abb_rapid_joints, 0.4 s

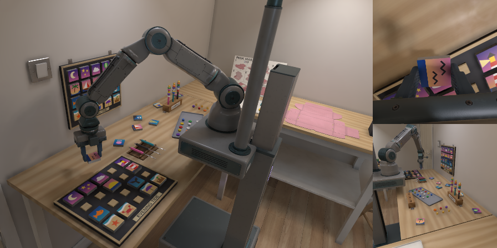R joints -39 53 17 87 -20 43 87, 438 445 892, 0 0 -100, -40 -92 0, 49. Torso joints 592. Base. Camera -259 1006 1536, 40 -78 -48, -86 -50 9
MoveAbsJ [-38.6,52.6,16.8,86.7,-19.9,43.4,87.0], vmax, fine, tool0;
g_MoveTo 49.4;
Set_torso [592.3];
Set_base [0.0,0.0,0.0];

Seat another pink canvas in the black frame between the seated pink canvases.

MoveAbsJ [-34.7,51.0,24.2,94.0,-29.2,41.1,67.1], vmax, fine, tool0;
g_MoveTo 43.5;
Set_torso [593.5];
